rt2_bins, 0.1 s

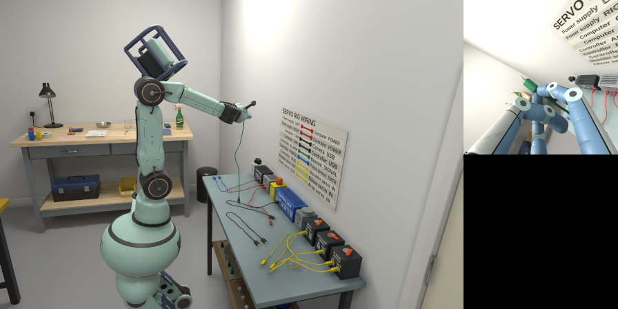R 432 260 526, 55 82 -15, 0 -18 -98, 13, tips 0 28 100, 8 -2 141, -8 -2 141. Base. Camera -16 -1162 795, 25 92 -32, 97 -25 3

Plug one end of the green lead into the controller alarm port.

0 131 123 128 128 128 124 228 128 128 128 128 128 128 128 128 128 128 128 128
